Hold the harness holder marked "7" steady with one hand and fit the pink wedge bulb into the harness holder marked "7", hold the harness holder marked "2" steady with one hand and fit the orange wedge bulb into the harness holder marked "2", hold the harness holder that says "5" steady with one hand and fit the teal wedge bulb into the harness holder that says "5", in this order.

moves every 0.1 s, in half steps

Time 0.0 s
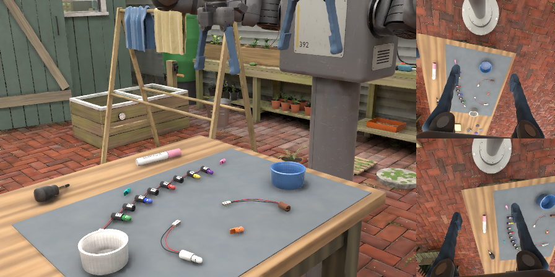C518 R504548553500600500570500428124e464495625 L555529499500600500570500429124e622483453

R500500500500500500460 L500500500500500500460
R500512487498496501460 L494506499502498509460
R500530467495488504460 L484514500507492522460
R498552446494484505500 L463538498512488539500
R498566433494484505500 L439564497517484550460
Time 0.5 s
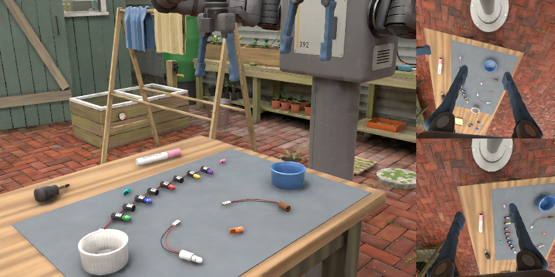C518 R504553547499600498574500433100e464497622 L552533499487599504572512432084e626487452

R498572426492486503460 L419586494518484552460
R498576423494488502460 L407598494519484551460
R498576423492488503460 L404604494519486546460
R499578424495490504460 L402608495519488544460
R498578426494490505468 L402608495518488542473
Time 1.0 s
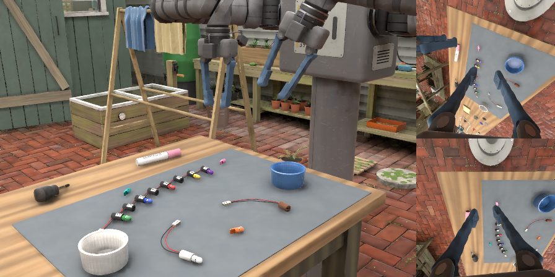C518 R503569532497600495579499439032e465505610 L533553498455588513570544443043e633509448

R498578426495490504500e515550445 L401608494518490542500
R499580427494488505500e518554448 L401608494519490544500
R499582430494488505500 L403608492520490545500
R499580434494488505500 L408602493521488547500
R498578443494488505500 L414594494525488549500
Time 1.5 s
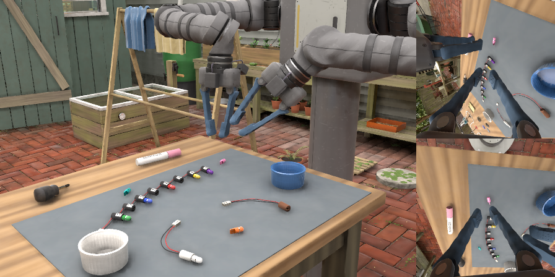C518 R503585517495599491584500446020e469515599 L513575497430569519556570456017e635530450

R500572454494490505500 L431574496525490549500
R500562467494490505500 L449552497524492547500
R500546480494492502500 L470530498518494536500
R498526491
hold
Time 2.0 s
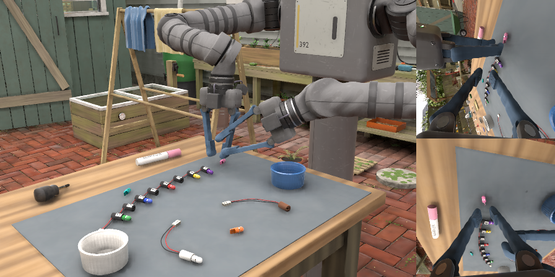C518 R503596512493599488587500451020e472522595 L504583496415546524538587469017e639546455

L500502500501498504500
L500502500
hold
hold
R500512500501500502487
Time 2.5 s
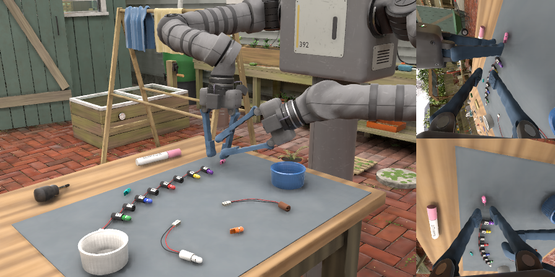C518 R503596512493599487587500451020e471522595 L504583496414545523537587469017e640547456

R501526502
R503534500
R503532500
R501524502
R500516500
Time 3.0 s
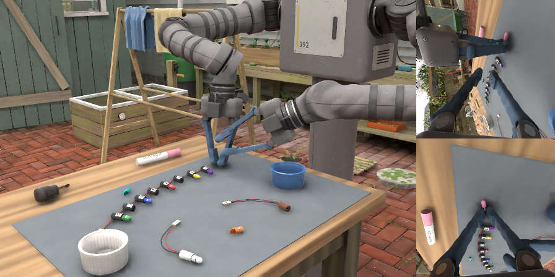C518 R503602512493599488587501451004e472525594 L504583496414545523538587469017e640547456

R500510500
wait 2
R501500502
hold
R502500503
R504500505
Re500508503
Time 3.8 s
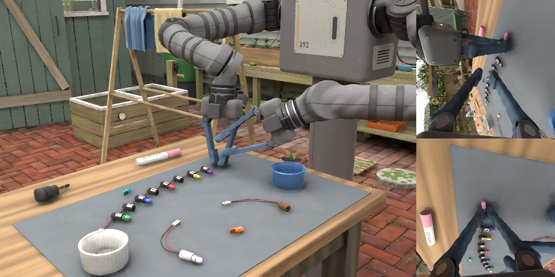C518 R504602512493599488587501451004e472525595 L504583496414545523538587469017e640547456

R501500504502500499495
hold
hold
R501500502
R501498502
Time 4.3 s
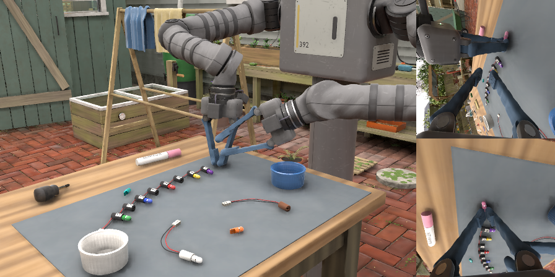C518 R504602513493599489587500451000e472526595 L504583496414545523538587469017e640547456

R501488502
R500476500500502500500
R499468498499512496500
R495464497499526488500
R488464491499540483500
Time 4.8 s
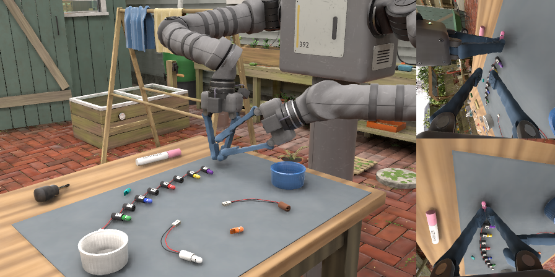C518 R504598513494599489584498446001e471524595 L504583496414545523538587469017e640547456

R480464488501550479500
R472468481502558476500
R467472475503564475500
R465478469505568474500e506520495
R470482465506568472500e510524487
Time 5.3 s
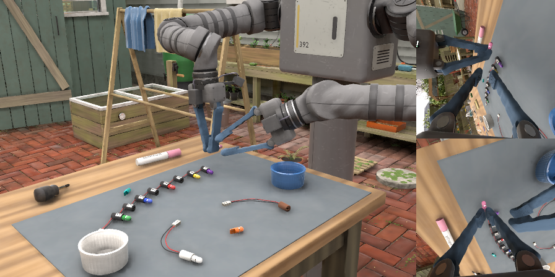C518 R498591509507599490555488417001e471525596 L504583496414545523538587469017e640547456

R477488464509568473500
R484490467510568474500
R494494469512568473500
R501494472515568473500
R506496478516562475500
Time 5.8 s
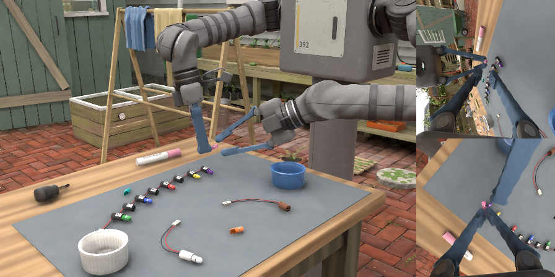C518 R495589502522597491507489401001e474529591 L504583496414545523538587469017e640547456

R509496483516556478500
R507498489514548482500 L500498500
R506498495512540486500
R503500498508526491500
hold
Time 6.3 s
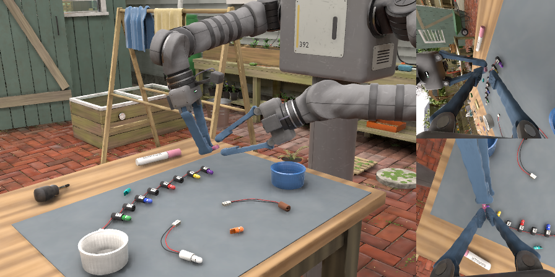C518 R497589500531595491473500404001e476532589 L504583496414545523538587469017e640547456

hold
hold
R500500500502500499500
hold
hold
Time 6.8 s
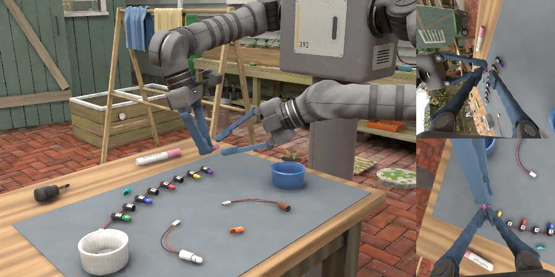C518 R497589500532594492471502404001e477532589 L504583496414545523538587469017e640547456

hold
L491504502501500502500
L485508504502502503500
L479512506
L479512506
L484508505
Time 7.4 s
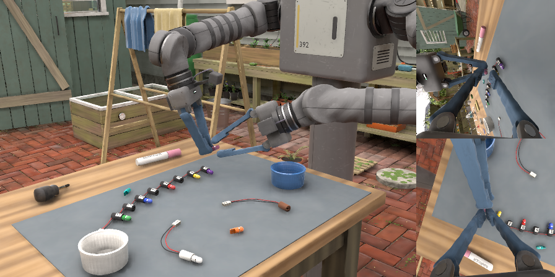C518 R497589500532594492471502404001e477532588 L502585497414544525536588470017e638548456

L491504502498500501482
hold
L500500500
hold
hold
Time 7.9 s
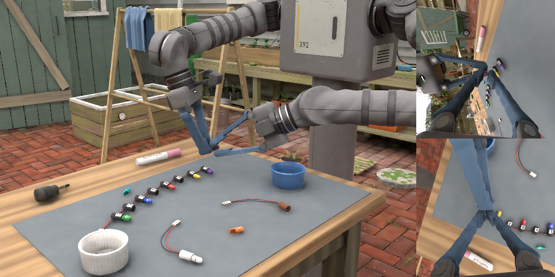C518 R497589500532594492471502404001e477532588 L500585497413544524536588469008e636549457

hold
R500500500500500500516 L500500500
hold
hold
hold
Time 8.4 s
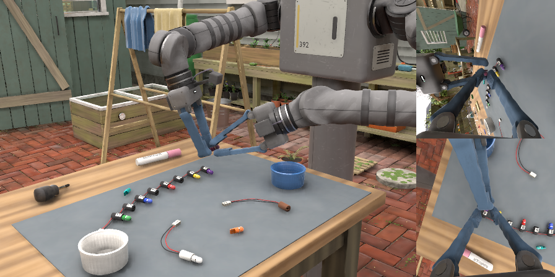C518 R497589500532594492471502404022e477532588 L500585497413544524536588469008e636549457

R497500500
R488506504 L503498498
R476512508500502500500 L506496498502498499500
R472514509502506503500 L506496495515496496500
R476512508505512506500 L502498493527494492500
R484510505509518511500e501504502 L494504482543492487500
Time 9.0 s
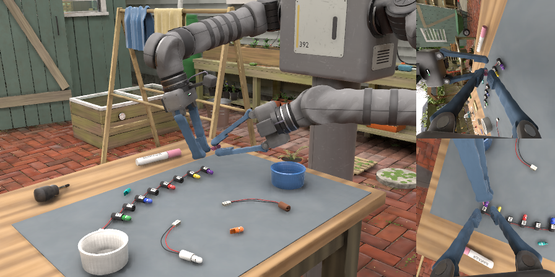C518 R493591501531595492469502405022e476532590 L501585497414544525538589475008e637549456

R489508506510522513500 L484506470550492483500
R494508505510526515500 L467510452560490479500e469488493
R497506505510526515500 L455514439563488476500e458510502
R501506504511530517500 L446518431566486474500e446532512
R504506505512532519500 L441520427566486471500
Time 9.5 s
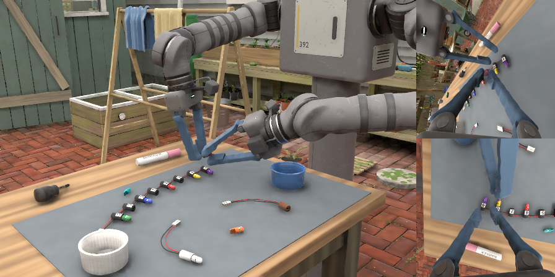C518 R491592502520598494452505412022e476532589 L495587487418544537552585514008e631548456

R505506503510532520500 L439520426568486470500
R507506502509530518500 L440520430568486467500
R505510503506528518500 L449516441564488468500
R506512501505526516500 L460512452557488468500
R503514500505524516500 L473506468546490471500
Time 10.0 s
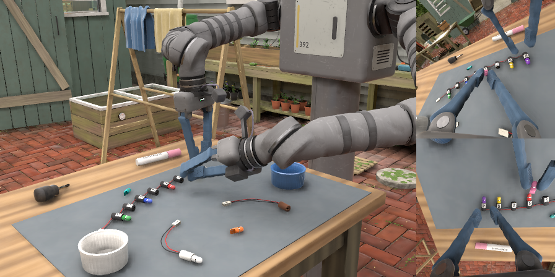C518 R493594503506600498434502425022e477531587 L484591474424541551565555553008e614552459

R501514502504520512500 L485504481539492475500
R500510500503514508500 L493502491526494482500
R500506500501508504500
R500502500
hold
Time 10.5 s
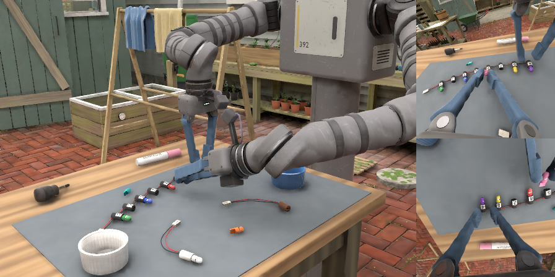C518 R493596503500600499427499432022e478531586 L482592471427540555568536564008e608551460

hold
hold
R505512503502510499500
R511522507503518500500
R511532507
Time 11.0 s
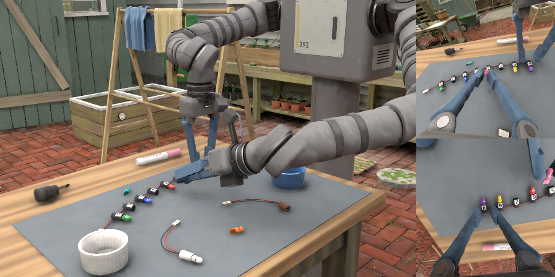C518 R494598504500600500423500436022e479533586 L482592471427540555568536564008e608551460

R505532503502510499500
R501528502
R500520500
hold
R500506500
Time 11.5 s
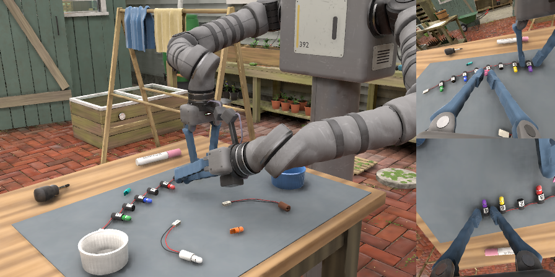C518 R494602504501600500421501439022e479535586 L482592471427540555568536564008e608551460

R500504500500500500478
hold
hold
hold
hold
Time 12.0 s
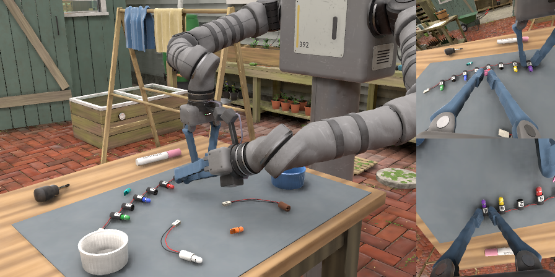C518 R494602504501600500421501439013e479535586 L482592471427540555568536564008e608551460

hold
hold
hold
R504500502
R508498507
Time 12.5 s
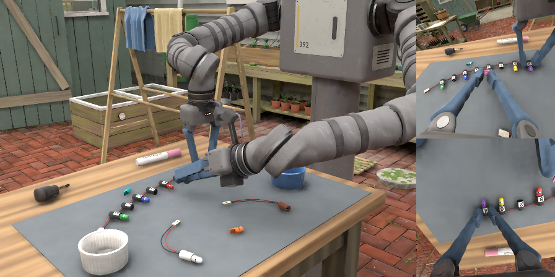C518 R494602504500600500421501439013e479536586 L482592471427540555568536564008e608551460

R515498513
R526498523
R536500533e492514522
R550500545e491518527
R559500553
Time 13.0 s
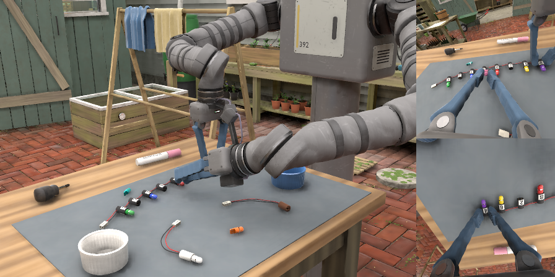C518 R501602510500600500421500439013e478537589 L482592471427540555568536564008e608551460

R564500556e484500528
R567500559e484494525
R566500558e487496523
R560500554e492504519
R551500546e495508514
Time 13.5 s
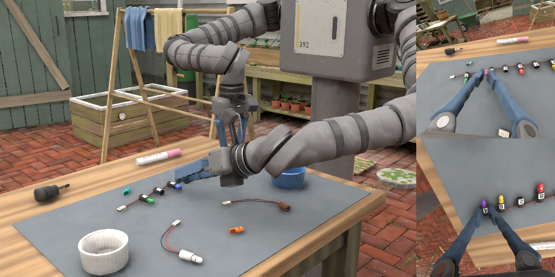C518 R514602521500600500421500438013e475538595 L482592471427540555568536564008e608551460

R541500536e497508510
R528502526e499508506
R518504516
R509504508
hold
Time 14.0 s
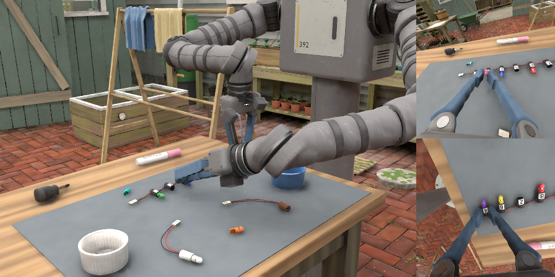C518 R518602526500600500421500439013e475539597 L482592471427540555568536564008e608551460

hold
hold
hold
hold
hold
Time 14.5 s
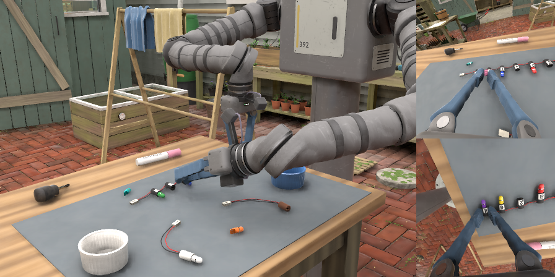C518 R519602526500600500421501439013e475539597 L482592471427540555568536564008e608551460

hold
hold
R503502500500498500510 L500500500499502498500
R503502500500498500507
L500498500498504497500
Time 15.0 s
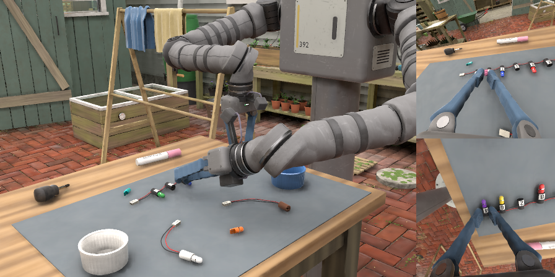C518 R519602526501600501421501438020e475539597 L482592471427541555569536563008e607551460

R500498500500500500500 L502498499498506497500
R498486497 L502496496496506495500
R492470493500500500503 L502494496496506495500
R473456473498498501500 L502490496495506497500
R451452450498496504500 L501490494495506497500
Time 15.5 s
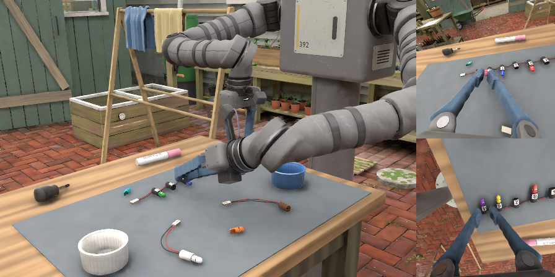C518 R517597524500600500422500438022e474537596 L482590470431544557572536559008e605548460

R428462427498496504500 L502490493496506495500
R418474417498496504500e510468464 L502488493496506495500
R411486412497496502500e516478462 L502488493496506495500
R410490411497496502500e520482457 L502488493496506495500
R409496409497496502500 L502488493498506497500
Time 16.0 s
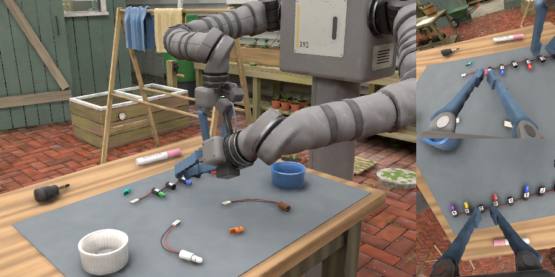C518 R500593507499600499424498435022e476530588 L482588469435548559575535555008e603545459

R407498410 L503488495496508495500
R409500409495496504500 L502492496
R410504411 L502492496495506497500
R411506412497496505500 L502494496498506497500
R418510417497496505500 L502494496496506498500
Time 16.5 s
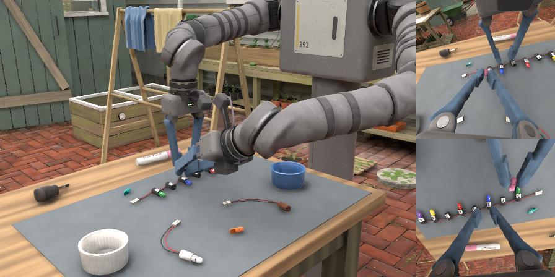C518 R482593489498600498425497434022e485525575 L483586468439551560579535551008e601542458

R429514429495496507500 L500496497498506497500
R444518445495496507500 L502498499498506497500
R464514464 L501498502498504497500
R481510482
L500498500
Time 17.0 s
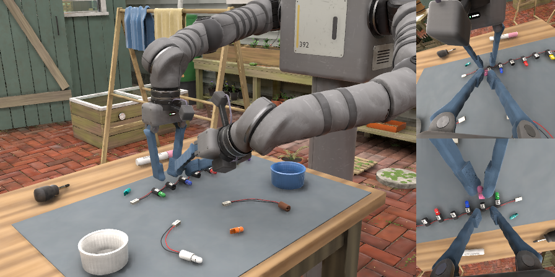C518 R473596480496600496427494432022e497524563 L483586468441553561581534548008e598540459

hold
hold
hold
R506510501 L500500500
R511520501497502500500
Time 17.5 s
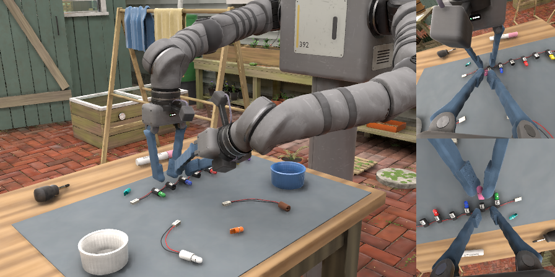C518 R473596480495600496427493432022e497524563 L483586468441553561581534548008e598540459

R511530501
R506532501
R500528500
R500520500500500500478
hold
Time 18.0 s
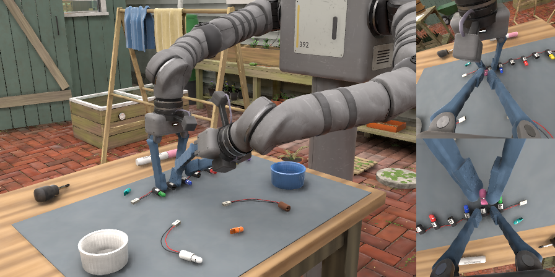C518 R474602480495600495426493433022e497528564 L483586468441553561581534548008e598540459

hold
hold
hold
hold
L498502501
